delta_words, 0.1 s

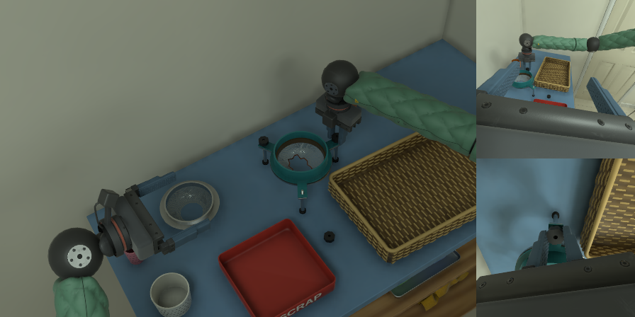R 152 1187 1036, 0 100 0, 72 0 -69, 24. L -172 848 608, 83 13 55, 54 8 -84, 110. Camera 1288, -7 77 64, 100 9 0

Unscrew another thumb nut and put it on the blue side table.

R right 0 ccw 28 close 24 L right 0 tipaway 0
